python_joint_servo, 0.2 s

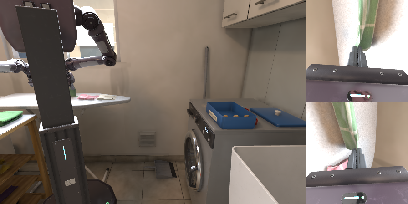R joints 32 31 -68 99 -30 -83 32, 489 -111 117, 54 -27 -80, 70 -38 60, 2. L joints 24 26 -37 82 -35 -43 -45, 603 106 116, 52 -25 -82, -70 43 -58, 2. Torso joints 930. Base. Camera -974 -40 407, 83 -47 -30, -49 -87 0
right.servo_j([0.553, 0.539, -1.190, 1.730, -0.518, -1.455, 0.566])
right.gripper.move(0.002)
left.servo_j([0.426, 0.452, -0.648, 1.439, -0.618, -0.750, -0.779])
left.gripper.move(0.002)
torso.move(0.930)
base.move(0.000, 0.000, 0.000)

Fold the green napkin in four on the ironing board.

right.servo_j([0.622, 0.515, -1.386, 1.693, -0.435, -1.469, 0.643])
right.gripper.move(0.001)
left.servo_j([0.320, 0.508, -0.644, 1.477, -0.509, -0.645, -0.803])
left.gripper.move(0.001)
